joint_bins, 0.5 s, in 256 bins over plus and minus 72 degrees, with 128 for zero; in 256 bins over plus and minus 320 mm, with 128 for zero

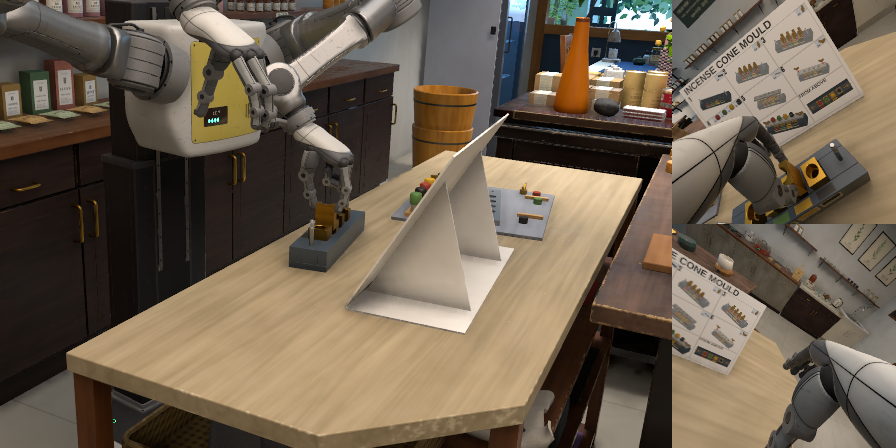R joints 92 103 -74 98 -81 67 -162, 561 -451 1144, 0 0 -100, 100 0 0, 104, tips 9 -10 133, 25 112 135, 6 113 135, -11 113 131. L joints 114 14 -99 113 75 -84 143, 512 -150 936, 0 0 -100, -95 -32 0, 18, tips 15 -27 134, 17 -73 135, 7 -48 68, -11 -47 60. Torso joints 650. Base. Camera 1300 -1254 1337, -54 78 -31, 81 58 4

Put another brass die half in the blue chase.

128 128 128 128 128 128 128 255 128 128 128 128 128 128 128 128 128 128 128 128 127 128 128 129 129 127 130 6 128 128 128 128 128 128 128 128 128 128 128 128 128 128 128 128
